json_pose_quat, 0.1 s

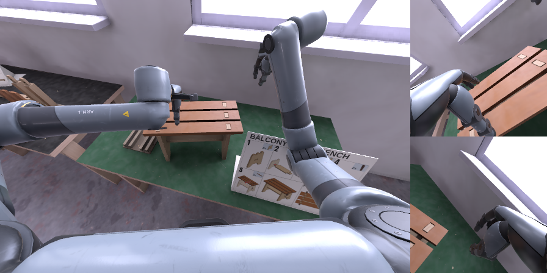R 628 -252 1138, 1 1 -100, 100 -1 1, 16, tips 16 24 124, 25 69 125, 6 44 75, -13 40 67. L 522 78 1085, 9 0 -100, -100 2 -9, 96, tips 17 12 122, 29 -106 124, 6 -107 125, -18 -106 121. Base. Camera 124 -3 1448, 59 -3 -81, -6 -100 0
{"right": {"position": [0.628, -0.252, 1.138], "rotation": [0.000, -0.710, -0.704, -0.005], "gripper": 0.016, "thumb": [0.016, 0.024, 0.124], "index": [0.025, 0.069, 0.125], "middle": [0.006, 0.044, 0.075], "ring": [-0.013, 0.040, 0.067]}, "left": {"position": [0.522, 0.078, 1.085], "rotation": [0.033, -0.700, 0.713, -0.034], "gripper": 0.096, "thumb": [0.017, 0.012, 0.122], "index": [0.029, -0.106, 0.124], "middle": [0.006, -0.107, 0.125], "ring": [-0.018, -0.106, 0.121]}, "base": [0.000, 0.000, 0.000]}

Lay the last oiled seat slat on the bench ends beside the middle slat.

{"right": {"position": [0.628, -0.253, 1.137], "thumb": [0.016, 0.023, 0.124]}, "left": {"position": [0.549, 0.120, 1.090], "rotation": [0.027, -0.703, 0.710, -0.027], "thumb": [0.017, 0.013, 0.122], "ring": [-0.018, -0.107, 0.121]}}
